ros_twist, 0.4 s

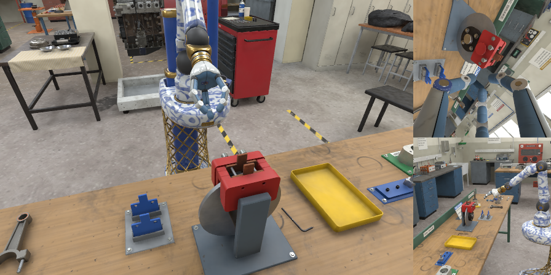R 577 -55 308, 85 -8 -52, 52 -5 85, 27, tips 0 -22 146, 18 11 146, -18 11 146. Base. Camera 1119 -224 608, -79 23 -56, 28 96 -1

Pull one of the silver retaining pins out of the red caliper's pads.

twist: {linear: {x: 0.107, y: -0.001, z: -0.095}, angular: {x: -0.03, y: -0.55, z: 0.14}}
gripper: {position: 0.027}
thumb: {thumb_x: 0.000, thumb_y: 0.000, thumb_z: 0.000}
index: {index_x: 0.000, index_y: 0.000, index_z: 0.000}
middle: {middle_x: 0.000, middle_y: 0.000, middle_z: 0.000}
cmd_vel: {linear: {x: 0.000, y: 0.000}, angular: {z: 0.000}}
